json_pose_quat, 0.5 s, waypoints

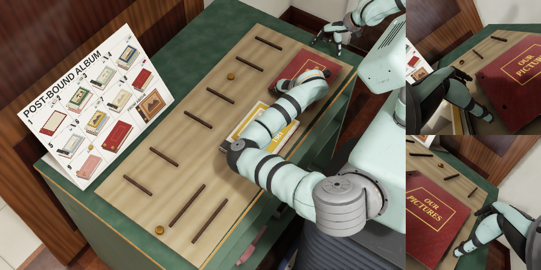R 415 -409 52, 0 24 -97, 100 0 0, 57, tips 13 -8 104, 13 87 105, 6 36 62. L 414 -159 51, 0 -24 -97, -100 0 0, 57, tips 13 9 104, 12 -86 105, 5 -36 62. Base. Camera -5 711 1226, 38 -42 -82, -80 -60 -6
{"right": {"position": [0.415, -0.409, 0.052], "rotation": [0.087, -0.703, -0.701, -0.087], "gripper": 0.057, "thumb": [0.013, -0.008, 0.104], "index": [0.013, 0.087, 0.105], "middle": [0.006, 0.036, 0.062]}, "left": {"position": [0.414, -0.159, 0.051], "rotation": [0.086, 0.701, -0.703, 0.086], "gripper": 0.057, "thumb": [0.013, 0.009, 0.104], "index": [0.012, -0.086, 0.105], "middle": [0.005, -0.036, 0.062]}, "base": [0.000, 0.000, 0.000]}

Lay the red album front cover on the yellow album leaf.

{"right": {"position": [0.416, -0.405, 0.021]}, "left": {"position": [0.416, -0.160, 0.021], "rotation": [0.085, 0.701, -0.703, 0.087], "thumb": [0.012, 0.008, 0.104], "index": [0.013, -0.086, 0.105]}}
